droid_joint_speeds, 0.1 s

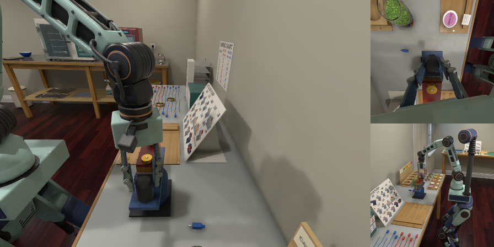R joints -20 15 -36 111 10 57 53, 442 -85 185, 0 0 -100, -96 -27 0, 49. Torso joints 338. Base. Camera 520 -401 514, 6 88 -47, 100 -5 3

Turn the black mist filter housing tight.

[0.28, -0.05, 0.34, 0.01, -0.13, -0.03, -1.89, 0.65, 0.000, 0.000, 0.000, 0.00]
